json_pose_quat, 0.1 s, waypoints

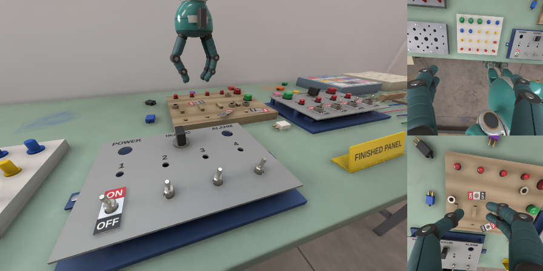R 595 -134 105, 0 0 -100, 17 -98 0, 39, tips 0 -29 145, 12 27 147, -12 27 147. L 306 315 391, 0 0 -100, 0 -100 0, 126, tips 0 75 145, 12 -74 147, -12 -74 147. Base. Head -18 33. Camera 192 -27 183, 80 -26 -55, -30 -95 0
{"right": {"position": [0.595, -0.134, 0.105], "rotation": [0.002, 0.996, 0.088, -0.001], "gripper": 0.039, "thumb": [0.000, -0.029, 0.145], "index": [0.012, 0.027, 0.147], "middle": [-0.012, 0.027, 0.147]}, "left": {"position": [0.306, 0.315, 0.391], "rotation": [0.001, -1.000, 0.001, -0.002], "gripper": 0.126, "thumb": [0.000, 0.075, 0.145], "index": [0.012, -0.074, 0.147], "middle": [-0.012, -0.074, 0.147]}, "base": [0.000, 0.000, 0.000], "head": [-0.309, 0.577]}

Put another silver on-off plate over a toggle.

{"right": {"position": [0.603, -0.133, 0.094], "rotation": [0.005, 0.994, 0.110, 0.003]}, "left": {"position": [0.305, 0.314, 0.392], "rotation": [0.000, -1.000, 0.000, 0.000]}, "head": [-0.309, 0.574]}
